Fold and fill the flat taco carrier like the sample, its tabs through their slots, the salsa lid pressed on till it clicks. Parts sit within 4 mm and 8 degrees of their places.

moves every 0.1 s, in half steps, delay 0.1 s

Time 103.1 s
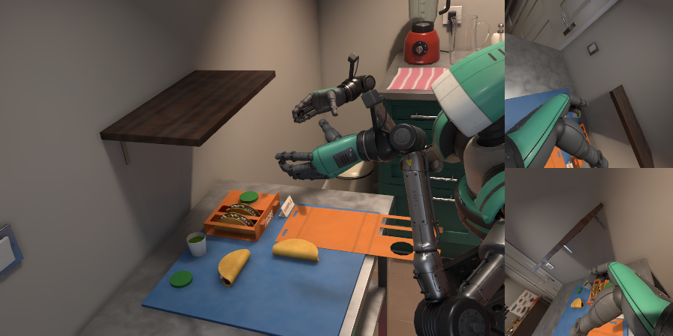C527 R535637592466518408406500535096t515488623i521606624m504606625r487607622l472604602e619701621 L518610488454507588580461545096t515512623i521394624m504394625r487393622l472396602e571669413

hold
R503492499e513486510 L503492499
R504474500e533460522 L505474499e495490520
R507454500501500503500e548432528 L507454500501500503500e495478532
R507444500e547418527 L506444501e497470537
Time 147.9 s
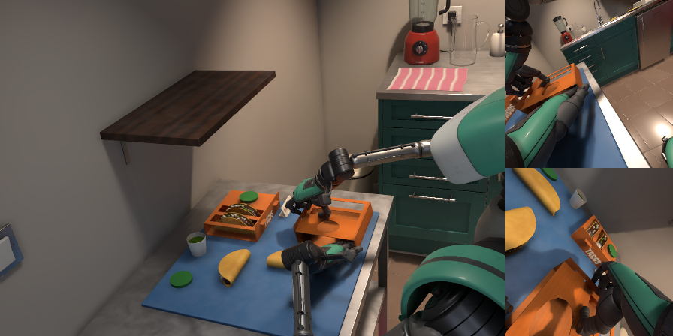C527 R522696547510597524407500538031t516515607i516578607m506544575r490540566l478539560e625646534 L539711497530595506464517408030t556396574i527356597m504346602r482354597l460377586e510686391

Lm500503502
Lm500503503r495515513
Lr495515514
hold
Lm500503503r495515514
R499500502498500496500
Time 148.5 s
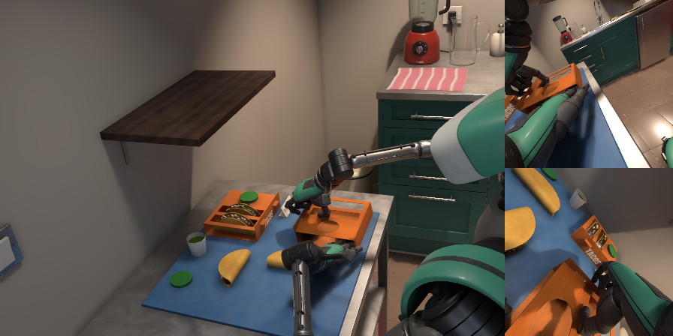C527 R522696547510597524407500538031t515515607i516578607m506544575r490540566l478539560e624646534 L539711497530595506464517408030t556396574i527356597m504347602r482355597l460377586e510685391

R499500502497500494500t501500500 Lm500503504
R497498501494500490500 Lm500502503r495516514
R497498501495500488500 Lm500503504
R497496501494500490500 Lm500502503
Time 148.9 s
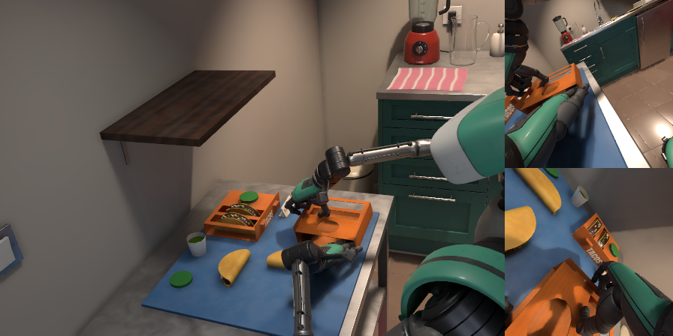C527 R522696547516596521408507538031t516515607i516578607m506544575r490540566l478539560e622645534 L539711497530595506464517408030t556396574i527356597m505348603r482355597l460377586e510685391

R499498502496500491500 Lm500501502
R499498502497500494500
Lm500501501
R499502502 Lm500502502
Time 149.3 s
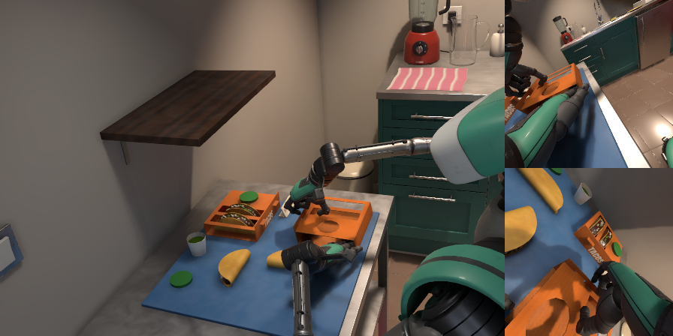C527 R522695547521596519408512538031t516515607i516578607m506544575r490540566l478539560e620644533 L539711497530595506464518409030t556396574i527356597m505347603r482355597l460377586e510685391

hold
Lm500501501
hold
Lm499501500
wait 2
R500480500 Lm500502502
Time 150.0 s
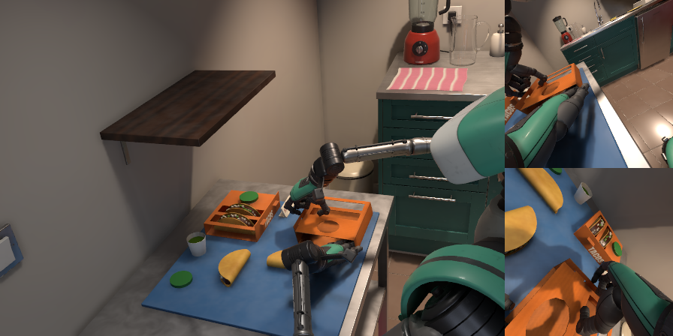C527 R522695547521596519408512538031t516515607i516578607m506544575r490540566l478539560e620644533 L539711497530595506464517409030t556396574i527356597m504347602r482355597l460377586e510685391

R498460496499500502500
R494452478491502507500 Lm500502503r496516514
R495462458484504511500
R495472441478506517500
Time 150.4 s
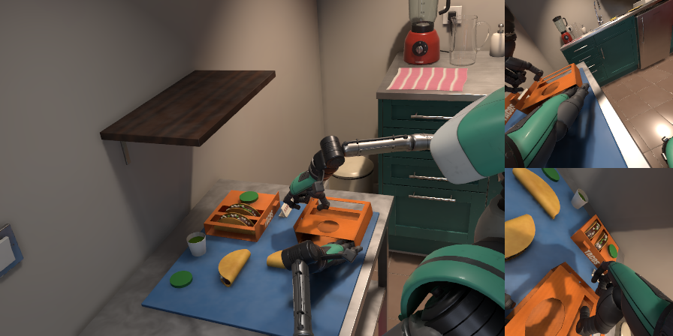C527 R522689545519597517408511538031t516515607i516578607m506544575r490540566l478539560e620642534 L539711497530595506464517409030t556396574i527356597m504347602r482355597l460377586e510685391

R494478439477506519500 Lm499500501
R494484443479506516500e517500503 Lr495515514
R494488455484504511500 Lm499500500
R496494475491504507500
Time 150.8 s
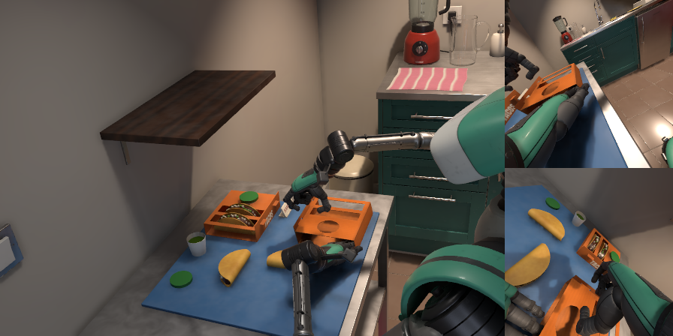C527 R521684531507600501409506540031t516515607i516578607m506544575r490540566l478539560e624643534 L539711497530595506464517408030t556396574i527356597m504346602r482355597l460377586e510686391

R498498492495502504500
Lr496516515
hold
Lm499499499r496515514
